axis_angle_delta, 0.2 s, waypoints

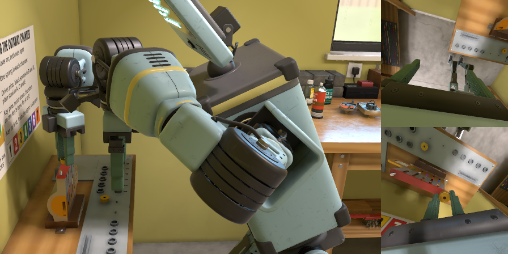R 491 85 190, 0 1 -100, -62 78 1, 24. L 352 307 267, 1 0 -100, 0 -100 0, 110. Base. Camera 310 1020 608, -12 -93 -34, -99 11 4

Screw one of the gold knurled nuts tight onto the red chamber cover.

right position: 1.4 -0.2 -1.2; rotation: -0.16 -0.11 0.98 2.5; gripper: 0.0
left position: 0.0 0.0 0.0; rotation: -0.43 0.90 -0.07 0.6
base: 0.0 -0.1 0.0
